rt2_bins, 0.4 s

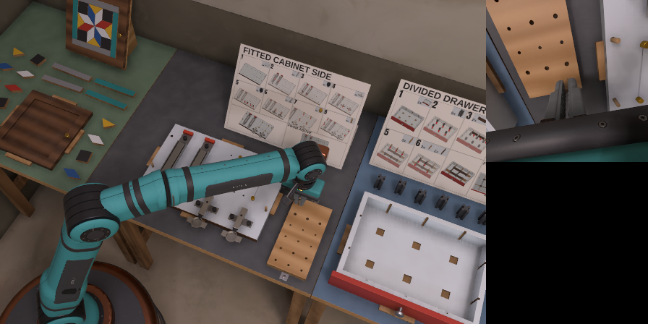R 447 -691 87, -1 0 -100, 20 98 0, 6. Camera -250 -678 1425, 51 11 -85, 21 -98 -1

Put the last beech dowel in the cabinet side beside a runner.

0 158 201 128 128 128 128 254
